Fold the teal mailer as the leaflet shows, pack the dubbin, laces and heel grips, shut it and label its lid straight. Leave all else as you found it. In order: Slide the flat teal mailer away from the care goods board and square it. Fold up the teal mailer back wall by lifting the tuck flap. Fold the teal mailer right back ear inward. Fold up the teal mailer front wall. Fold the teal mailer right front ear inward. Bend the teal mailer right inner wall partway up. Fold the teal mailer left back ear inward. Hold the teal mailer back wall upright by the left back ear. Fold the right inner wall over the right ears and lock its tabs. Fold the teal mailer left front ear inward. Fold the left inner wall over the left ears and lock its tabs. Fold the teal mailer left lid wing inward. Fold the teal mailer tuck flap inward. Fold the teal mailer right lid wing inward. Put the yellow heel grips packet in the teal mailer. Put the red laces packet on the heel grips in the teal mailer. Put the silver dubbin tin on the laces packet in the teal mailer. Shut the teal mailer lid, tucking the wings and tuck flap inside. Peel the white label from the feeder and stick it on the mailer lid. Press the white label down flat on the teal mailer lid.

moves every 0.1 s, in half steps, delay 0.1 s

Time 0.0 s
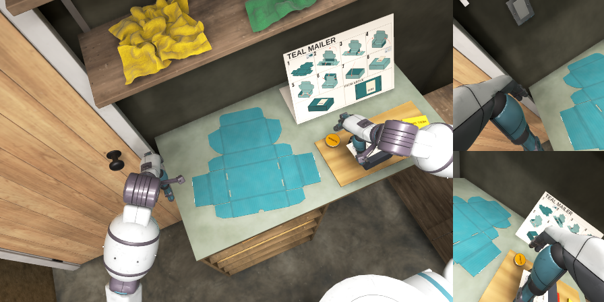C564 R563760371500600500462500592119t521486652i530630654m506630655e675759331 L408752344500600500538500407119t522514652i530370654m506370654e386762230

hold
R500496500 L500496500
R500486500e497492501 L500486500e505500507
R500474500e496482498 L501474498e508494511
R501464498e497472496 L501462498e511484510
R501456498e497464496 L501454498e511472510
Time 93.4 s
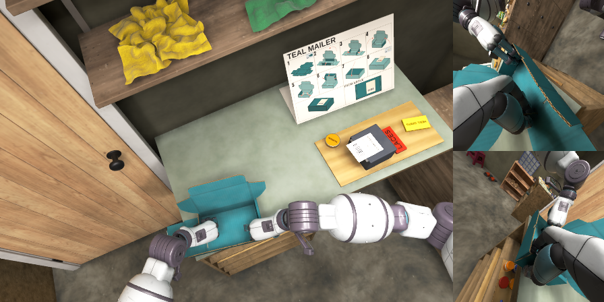C564 R487793308496597524401500485007t522551651i530578653m506579653e624767301 L434795312473586543406486470000t516454653i529438652m506434653e391733177

R486502502501502494500t500499500i499500500m501500500
R482500500500502491500i500501500m500501500
R482502500501502489500t500494502i500505502m500503502
Rt501507498i500499500m499499500
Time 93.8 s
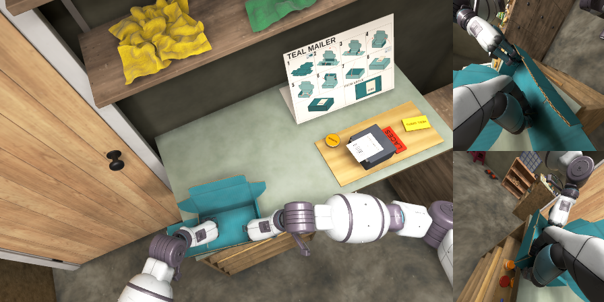C564 R486792308502597525401506486019t522542653i530581654m506581654e620765302 L434796312473586543406486470000t516454653i529438652m506434653e391733177

R492504503t502519494i500491498m500495499
Rt503529489i500484495m500491497
R496502503i500487496
R495502502t502525490m500495498 L496538495494500499500
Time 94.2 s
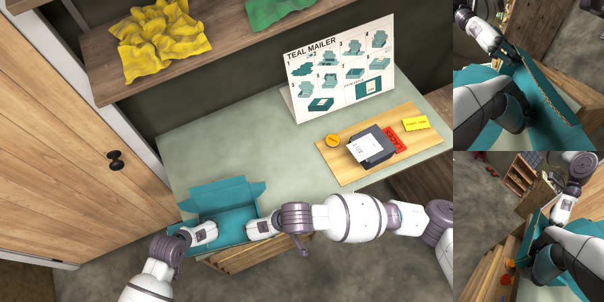C564 R487792308503597525401506486004t523549651i530573652m506575652e619765303 L434796312473586543406485470000t516454653i529438652m506435653e391733177

R493502501
R495504502m500496499
hold
R494502504i500492497
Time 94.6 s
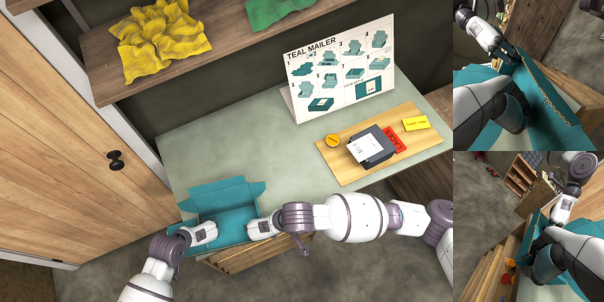C564 R487792308503597525401506486004t523550651i530574652m506576653e620765303 L434796311473586543406486470000t516454653i529438652m506434653e391733177

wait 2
R495504502t501521491 L496536495
R498502504499500506500 L496518495
R503502504498498512500t501522491i499490497m501495498 L496500495t506481494i500506498m500505498
R503500504497498510500 L497496496t502494498i500503499m500502499
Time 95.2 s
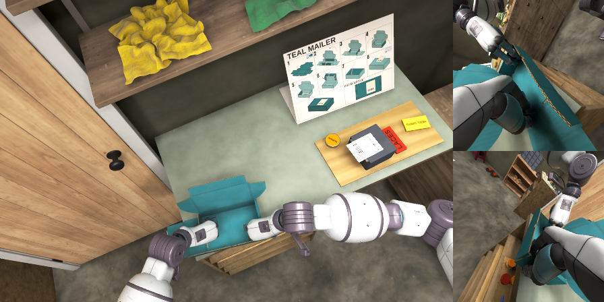C564 R487793309498597524401502486004t522551651i530574652m506577653e623766302 L433795311474587542405485471000t517454653i529437652m506434654e391733177

L498498499t499501500i500501500m500500499
Rm500492497 Li500500499m500499500
R501504498500500500500 Lt499500500m500499500
Lt500500499i500499499m500499500
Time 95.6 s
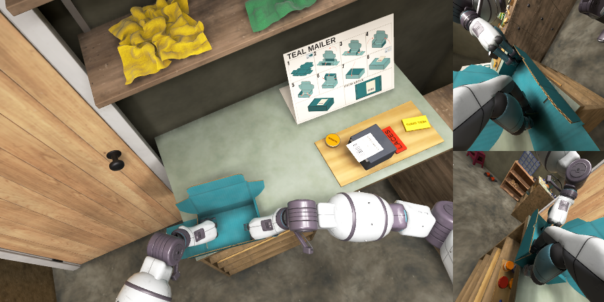C564 R487792309497597524401500485004t522552651i529575653m506577653e624766301 L433795311474587541406485471002t516457653i529436652m506433654e391732177

Lt500502500i500497500m500497500
Lt502506499i500490501m500491500
Lt504508500i501487502m500489500
Lt504505500m500491501
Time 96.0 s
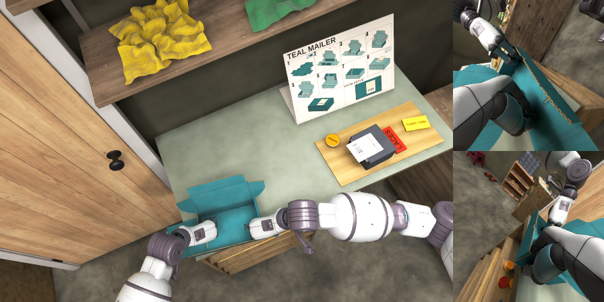C564 R487792309496597524401500485004t522552651i529575653m506577653e624766301 L433794311473587541406485471011t517460653i529430652m506427653e391732177

Li501492502m500496501
Li501493502
Lt501500500i501492502
Li501491503
L503500499i501491503
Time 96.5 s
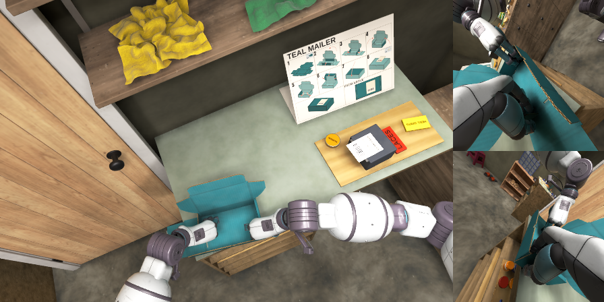C564 R487792309496597524401500485004t522552651i529575653m506577653e624766301 L433794311473587541406485470020t521464653i530425653m506421654e391732177

L503470499i501491503
L504438497499500497500t500499500i500497501m500502500
L502420496494500486500t500495500i500507499m500505500
L509426496488500471500i499510499m500505500
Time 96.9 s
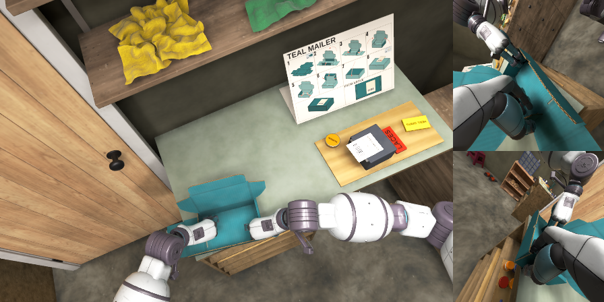C564 R487792309496597524401500485004t522552651i529575653m506577653e624766301 L434786311475588541405486471023t521463653i530418656m506422655e390729177

L521446504485500463500i500508499m500505500
L538464513485500463500t500496500i500506499m500505500
L556480522485500463500i500506500m500505500e511528544
L571484528486500461500t500497500m500505500e515534550
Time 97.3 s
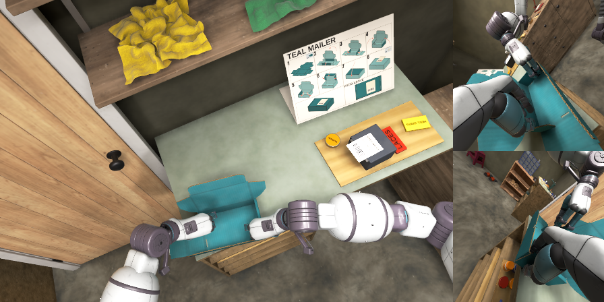C564 R487792309497597524401500485004t522552651i529575653m506577653e624766301 L440775311497595532405506471009t521458653i530428654m506429655e391731183

L578490527486502461500t500496500i500505500m500505500
L581494526491502461500t500496500i500505500m500505500
L584500525495502461500t500496500
L586504526499502459500t500496500
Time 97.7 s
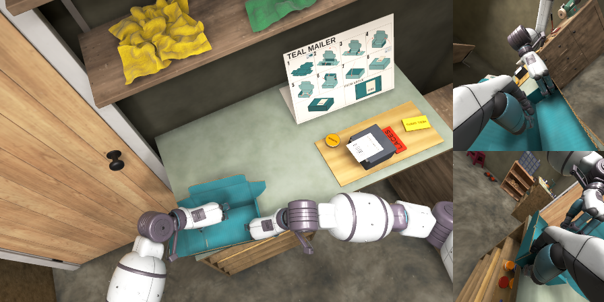C564 R487792309496597524401500485004t522552651i529575653m506577653e624766301 L457773316523595524409529471000t521453653i530434655m506435655e395741192

Rt501521491m500493498 L588508525500502460500t500496500e534560526
L590510526500500460500t500498500i500502499
L592512527500500460500t501491497i499507497m500503498
L588514525501500462500t502484494i499512495m500506497
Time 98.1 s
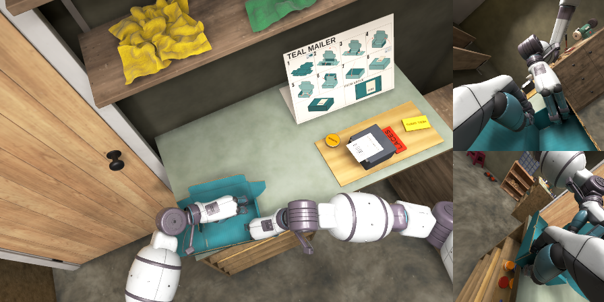C564 R487792309496597524401500485004t522552651i529575653m506577653e624766301 L478774322551583523422556471000t521450653i530436655m506436654e403754198

L557512516501502476500t501490496i499508497m500503498
L521504507t501498499i500503499m500499500
L500500500501500498500t501500500i500502500m500498501
Lt501500500
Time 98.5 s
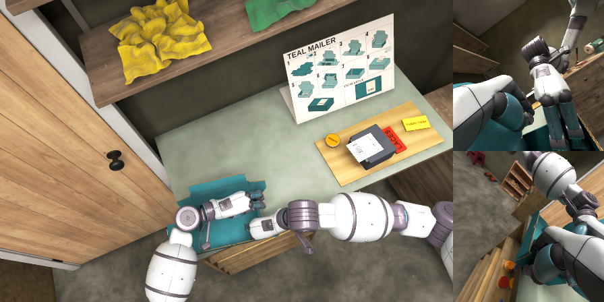C564 R487792309496597524401500485004t522552651i529575653m505577653e624766301 L486775324560577522428564472000t521450652i530436655m506438653e408761200

Li500502499
hold
R501500498 L502500501
R502498496 L503498499
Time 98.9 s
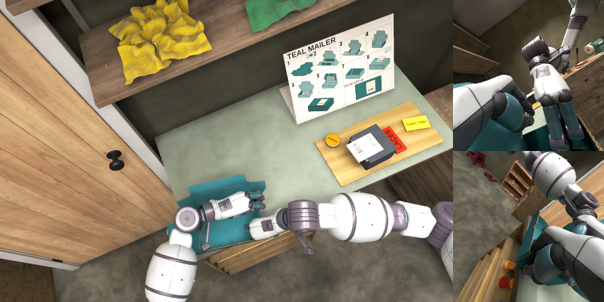C564 R487792309496597524401500485004t522552651i529575653m505577653e624766301 L486775324560577523429564472000t521451653i530436655m506437654e408761200

Rt500522490m501492497
L501498498
hold
hold
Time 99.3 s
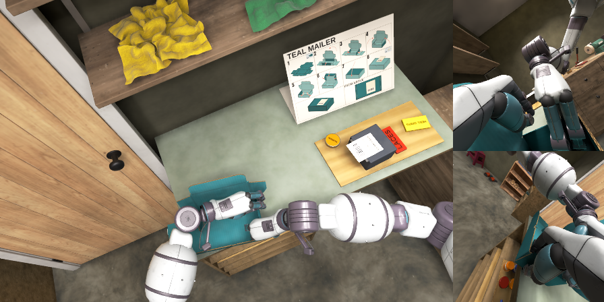C564 R487792308496597524401500485004t522552651i529575653m506577653e625766301 L487774324560577523429564472000t521451653i530436655m506437654e408761200

L500518500e500502500
R501500498 L497534501500502500500t501498499e506508501
L497544501e511514501
L497540501500502500500i500503499e511514501
R502506501 L496548498t501492497i500509496m500503498e510516498
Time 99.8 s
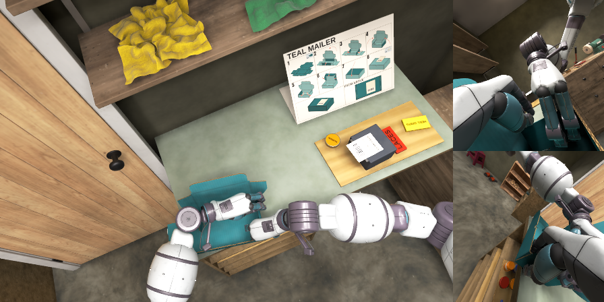C564 R488792308496597524401500485004t522552651i529576653m506577654e625766301 L486779324560576522429564473000t521446651i530433655m506436654e409762200

R499508502 L494556499t502486494i499517493m501507496e511518497
R499510502 L493564501t502485493i499522491m501509496e513520496
R498514504 L495568502t502490495i498526490m501510496
R498514504 L496566503i496527490m501512495
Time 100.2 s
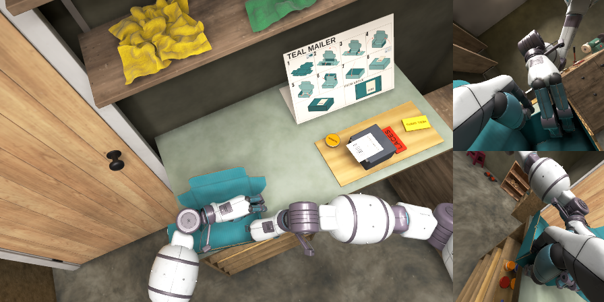C564 R488793308496597524401500485003t521553651i529576653m506577654e625767300 L485785323560576523428564474000t521425641i536436655m505432656e411764199

Lt502503503i493519493
Lt502509506i492517493
Lt503509506i494520491
L497540505
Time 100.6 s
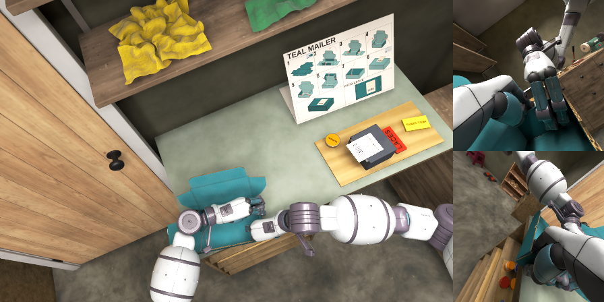C564 R488793308496597524401499485003t521553650i529576653m506578654e625767300 L486787323560577522428564474000t519419638i531435656m505433656e411765199

L495546509i497522491
Rt502520492i501486496 L495552511
L495560511
L495566509
